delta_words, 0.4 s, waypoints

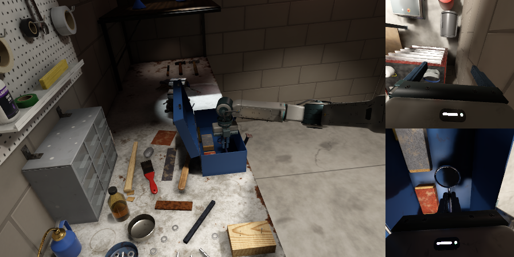R 97 711 914, 0 100 0, 100 0 8, 7. L 153 312 -512, 0 100 0, 7 0 -100, 110. Camera 787, -4 55 83, 100 8 0

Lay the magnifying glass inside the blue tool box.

R right 1 down 53 away 1 tipaway 0 close 7 L right 0 tipaway 0
